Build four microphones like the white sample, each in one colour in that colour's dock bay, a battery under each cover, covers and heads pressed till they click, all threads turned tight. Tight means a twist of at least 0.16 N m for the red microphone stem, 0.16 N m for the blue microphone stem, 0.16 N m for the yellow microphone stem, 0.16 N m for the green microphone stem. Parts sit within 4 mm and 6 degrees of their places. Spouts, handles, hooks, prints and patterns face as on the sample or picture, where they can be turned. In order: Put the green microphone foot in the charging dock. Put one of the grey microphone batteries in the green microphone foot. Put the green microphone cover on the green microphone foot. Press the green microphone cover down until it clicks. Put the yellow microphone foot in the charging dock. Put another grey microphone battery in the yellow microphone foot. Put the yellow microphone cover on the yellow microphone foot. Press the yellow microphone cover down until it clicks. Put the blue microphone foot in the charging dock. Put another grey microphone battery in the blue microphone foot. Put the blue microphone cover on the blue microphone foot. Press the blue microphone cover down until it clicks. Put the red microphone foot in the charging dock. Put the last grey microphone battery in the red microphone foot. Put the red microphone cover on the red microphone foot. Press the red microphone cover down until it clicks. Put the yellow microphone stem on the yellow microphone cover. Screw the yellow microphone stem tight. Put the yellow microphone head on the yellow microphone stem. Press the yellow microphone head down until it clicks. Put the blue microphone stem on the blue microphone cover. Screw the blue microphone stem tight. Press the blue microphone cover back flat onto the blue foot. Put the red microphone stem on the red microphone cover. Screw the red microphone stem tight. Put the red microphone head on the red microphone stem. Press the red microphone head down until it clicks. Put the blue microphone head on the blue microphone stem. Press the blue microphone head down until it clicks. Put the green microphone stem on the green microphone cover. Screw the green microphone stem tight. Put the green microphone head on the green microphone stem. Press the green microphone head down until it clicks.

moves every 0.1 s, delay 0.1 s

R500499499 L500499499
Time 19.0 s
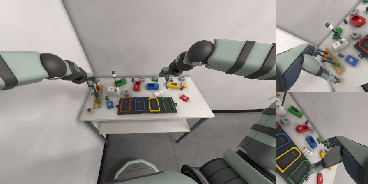C548 R536589351500600500484500599081t513490603i518589604m503590605r489590602e589526281 L438591341499600500514500401081t513510603i518411604m503411605r489410602e419513257 E491548

R500498499 L500498499
R500493499e499494501 L500493499e500494502
R500487498e499487501 L500486499e500487502
R500480498e499481502 L500480498e500481502
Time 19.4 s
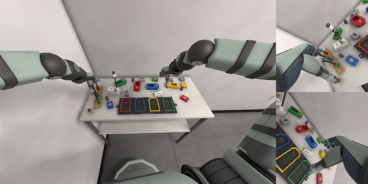C548 R536588351500600500484500599081t513490603i518589604m503590605r489590602e589527281 L438591341499600500514500401081t513510603i518411604m503411605r489410602e419514256 E491548

R500476498e499478501 L499476498e501479501
R499472499e498476500 L499472499e501477500
R499473499e498477500 L500473499e501478500
R500476499e498478501 L500477499e501479501
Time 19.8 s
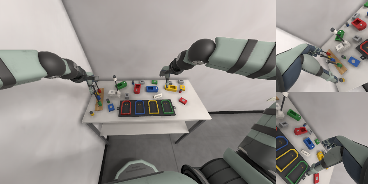C548 R536587351500600500484500599081t513490603i518589604m503590605r489590602e589526281 L438590341499600500514500401081t513510603i518411604m503411605r489410602e419514256 E491548

R500478499e499479501 L500479499e500480502
R500479499e499479502 L500480499e500480502
R500479499e499480502 L500479499e500480502
R500478499e499479502 L500478498e500479502
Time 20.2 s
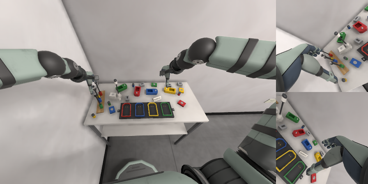C548 R536587351500600500484500599081t513490603i518589604m503590605r489590602e589526281 L438590341499600500514500401081t513510603i518411604m503411605r489410602e419514256 E491548

R500478498e499478502 L500478498e500479502
R499477498e499478501 L499477498e500478502
R499477499e499478501 L499477499e501479502
R500478499e499479502 L500478499e501479502
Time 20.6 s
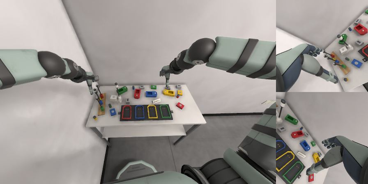C548 R536587351500600500484500599081t513490603i518589604m503590605r489590602e589526281 L438590341499600500514500401081t513510603i518411604m503411605r489410602e419514256 E491548

R500479499e499479502 L500479499e501479503
R500479499e499479502 L500479499e500479503
R500481498e499480503 L500481499e500480504
R500487498e500484503 L500487498e499484504
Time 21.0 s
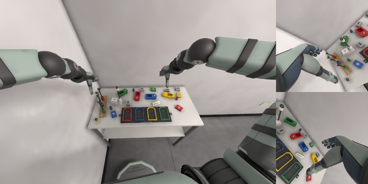C548 R536587351500600500484500599081t513490603i518589604m503590605r489590602e589526281 L438590341499600500514500401081t513510603i518411604m503411605r489410602e419514256 E491548

R500493499e499491503 L499494498e499491504
R500498499 L499498499
hold
hold
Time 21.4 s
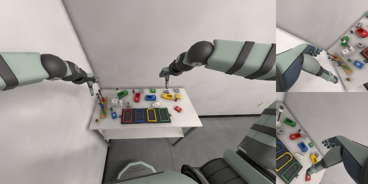C548 R536589351500600500484500599081t513490603i518589604m503590605r489590602e589526281 L438592341499600500514500401081t513510603i518411604m503411605r489410602e419514257 E491548

hold
hold
E511510
E527526
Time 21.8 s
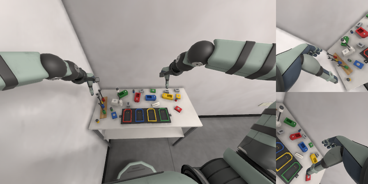C548 R536589351500600500484500599081t513490603i518589604m503590605r489590602e589526281 L438592341499600500514500401081t513510603i518411604m503411605r489410602e419514257 E491548

E539538
E534533
hold
hold
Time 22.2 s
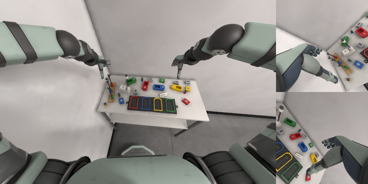C555 R552586347500600500497500600081t513490603i518589604m503590605r489590602e595523270 L453589350499600500501500400081t513510603i518411604m503411605r489410602e423511269 E499555

hold
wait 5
Li501500500r500513501
Li502500500m501500500r500537494
Lm502500500r502553471
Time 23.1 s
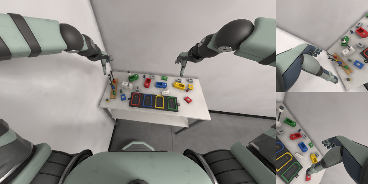C556 R554586346500600500499500600081t513490603i518589604m503590605r489590602e596523269 L455589351499600500499500400081t513510603i518411604m503411605r489412602e424511271 E500556

Lr502542456
Lr502521463
hold
Lr500501494
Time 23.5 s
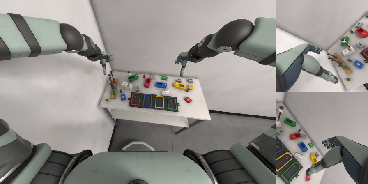C556 R554586346500600500499500600081t513490603i518589604m503590605r489590602e596523269 L455589351499600500499500400081t513510603i520411604m505411605r491466564e424511271 E500556

Lr500500495
B502498495
B507495484
B513490471
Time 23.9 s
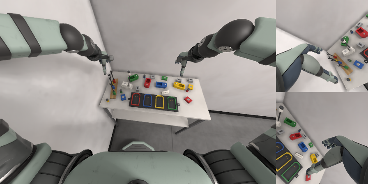C556 R554586346500600500499500600081t513490603i518589604m503590605r489590602e596523269 L455589351499600500499500400081t513511603i520411604m505411605r491466556e424511271 E500556

B518485458
B522480446
B526477436
B530474429
